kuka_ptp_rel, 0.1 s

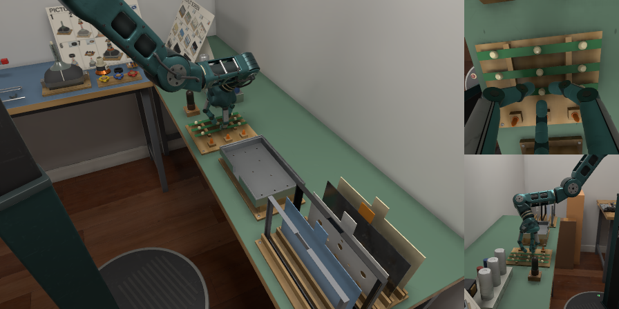R joints 6 28 55 39 -107 52, 497 43 39, 5 13 -99, 54 -83 -8, 26, tips 0 -21 152, 18 11 152, -18 11 152. Torso joints 767. Base. Camera -116 -620 643, 54 54 -64, 70 -71 -1

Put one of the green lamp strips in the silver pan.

PTP_REL {A1 -0.01, A2 0.11, A3 -0.24, A4 -0.02, A5 0.09, A6 -0.06}
GRIP(26.1)
